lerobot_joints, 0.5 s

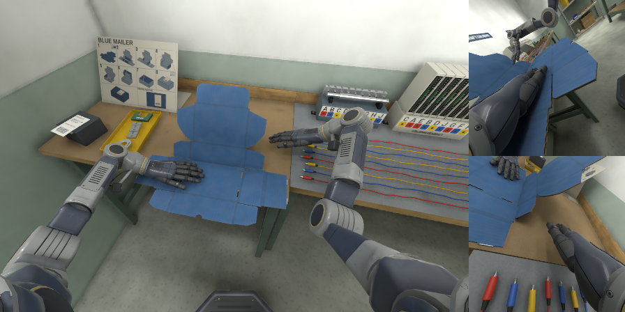R joints 9 50 16 57 31 -99 -70, 600 -226 864, -2 14 -99, 53 84 11, 29, tips 55 104 74, 27 143 97, 4 153 102, -17 145 98, -39 121 88. L joints 47 52 -66 51 107 -90 -100, 501 201 799, -1 -40 -92, 5 91 -40, 30, tips 56 -104 74, 27 -144 97, 4 -154 102, -18 -144 98, -40 -123 85. Torso joints 546. Base. Head 0 48. Camera 112 -1 1405, 67 0 -74, 0 -100 0
{"right_j1.pos": 9.4, "right_j2.pos": 50.0, "right_j3.pos": 16.3, "right_j4.pos": 56.7, "right_j5.pos": 31.2, "right_j6.pos": -99.2, "right_j7.pos": -70.1, "right_grip.pos": 30, "right_thumb_x.pos": 55.4, "right_thumb_y.pos": 104.1, "right_thumb_z.pos": 74.4, "right_index_x.pos": 26.9, "right_index_y.pos": 143.1, "right_index_z.pos": 96.9, "right_middle_x.pos": 4.0, "right_middle_y.pos": 152.8, "right_middle_z.pos": 102.2, "right_ring_x.pos": -17.4, "right_ring_y.pos": 144.6, "right_ring_z.pos": 97.8, "right_little_x.pos": -39.4, "right_little_y.pos": 120.5, "right_little_z.pos": 88.3, "left_j1.pos": 47.3, "left_j2.pos": 51.7, "left_j3.pos": -65.7, "left_j4.pos": 50.6, "left_j5.pos": 106.6, "left_j6.pos": -89.8, "left_j7.pos": -100.4, "left_grip.pos": 31, "left_thumb_x.pos": 55.9, "left_thumb_y.pos": -104.1, "left_thumb_z.pos": 74.0, "left_index_x.pos": 26.6, "left_index_y.pos": -143.9, "left_index_z.pos": 96.5, "left_middle_x.pos": 4.2, "left_middle_y.pos": -153.6, "left_middle_z.pos": 101.7, "left_ring_x.pos": -17.6, "left_ring_y.pos": -144.4, "left_ring_z.pos": 97.7, "left_little_x.pos": -40.1, "left_little_y.pos": -123.3, "left_little_z.pos": 85.1, "t1.pos": 546.0, "forward.pos": 0.0, "left.pos": 0.0, "turn_left.pos": 0.0, "pan.pos": 0.0, "tilt.pos": 48.0}

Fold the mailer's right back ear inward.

{"right_j1.pos": 6.0, "right_j2.pos": 39.6, "right_j3.pos": 15.7, "right_j4.pos": 75.2, "right_j5.pos": 28.8, "right_j6.pos": -106.9, "right_j7.pos": -58.5, "right_grip.pos": 30, "right_thumb_x.pos": 55.6, "right_thumb_y.pos": 104.2, "right_thumb_z.pos": 74.5, "right_index_x.pos": 27.1, "right_index_y.pos": 143.3, "right_index_z.pos": 96.8, "right_middle_x.pos": 4.0, "right_middle_y.pos": 152.9, "right_middle_z.pos": 102.1, "right_ring_x.pos": -17.4, "right_ring_y.pos": 144.6, "right_ring_z.pos": 97.8, "right_little_x.pos": -40.0, "right_little_y.pos": 122.9, "right_little_z.pos": 85.1, "left_j1.pos": 47.1, "left_j2.pos": 51.9, "left_j3.pos": -66.7, "left_j4.pos": 51.0, "left_j5.pos": 104.7, "left_j6.pos": -88.6, "left_j7.pos": -99.4, "left_grip.pos": 16, "left_thumb_x.pos": 55.8, "left_thumb_y.pos": -104.1, "left_thumb_z.pos": 74.0, "left_index_x.pos": 26.7, "left_index_y.pos": -140.5, "left_index_z.pos": 99.6, "left_middle_x.pos": 4.7, "left_middle_y.pos": -141.2, "left_middle_z.pos": 113.7, "left_ring_x.pos": -17.6, "left_ring_y.pos": -139.1, "left_ring_z.pos": 103.4, "left_little_x.pos": -40.1, "left_little_y.pos": -124.8, "left_little_z.pos": 83.6, "t1.pos": 545.5, "forward.pos": 0.0, "left.pos": 0.0, "turn_left.pos": 0.0, "pan.pos": -0.1, "tilt.pos": 47.9}
